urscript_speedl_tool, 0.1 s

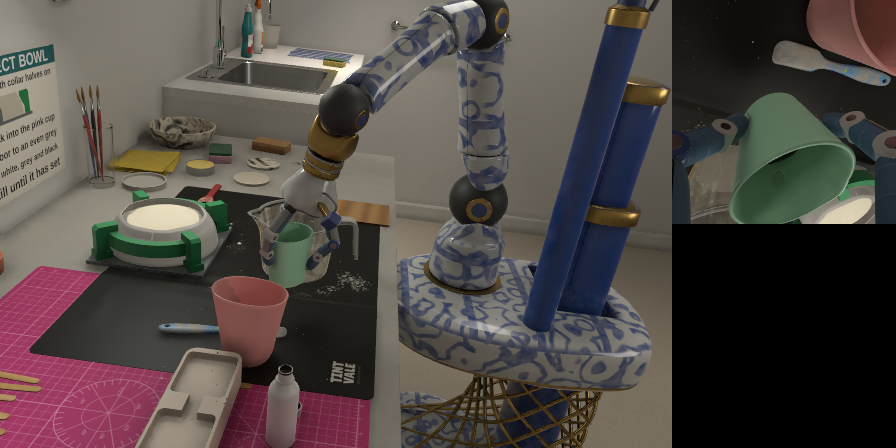R -36 431 823, -26 96 2, -95 -26 14, 66, tips 0 -41 146, 36 21 146, -36 19 146. Base. Camera 549, 4 41 91, 99 -10 0

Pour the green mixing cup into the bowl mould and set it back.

speedl(in_tool([0.000, 0.164, -0.013, 0.15, -0.16, 0.92]), a=5)
rq_move(164)
set_thumb([0.000, 0.000, 0.000])
set_index([0.000, 0.000, 0.000])
set_middle([0.000, 0.000, 0.000])
set_base([0.000, 0.000, 0.00])
